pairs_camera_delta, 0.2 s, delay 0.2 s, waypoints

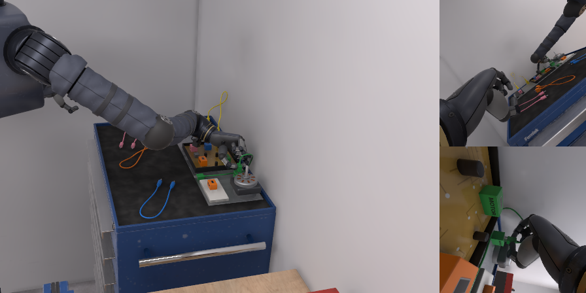R 65 68 1631, 30 84 -45, 95 -21 24, 1, tips 16 35 107, 18 57 110, 6 45 63, -10 43 56, -22 42 51. L -474 -136 1811, 70 65 29, -71 61 35, 8, tips 17 -30 106, 18 -64 108, 6 -43 74, -10 -40 66, -21 -39 60. Base. Camera 841, 6 -89 -45

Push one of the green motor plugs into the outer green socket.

R: position x=-3 y=+13 z=+6 rotation rx=+0.2 ry=+0.5 rz=-0.9 grip=-1 thumb thumb_x=+6 thumb_y=+29 thumb_z=-22 index index_x=+7 index_y=-28 index_z=-26 middle middle_x=+0 middle_y=+0 middle_z=+0 ring ring_x=+0 ring_y=-1 ring_z=+0 little little_x=+0 little_y=+0 little_z=+0 | L: position x=+0 y=+0 z=+1 rotation rx=+0.0 ry=+0.0 rz=+0.1 grip=+1 thumb thumb_x=+0 thumb_y=+0 thumb_z=+0 index index_x=+0 index_y=+0 index_z=+1 middle middle_x=+0 middle_y=+0 middle_z=-1 ring ring_x=+0 ring_y=+0 ring_z=+0 little little_x=+0 little_y=+0 little_z=+0 | base forward=+0 left=+0 turn_left=+0.0
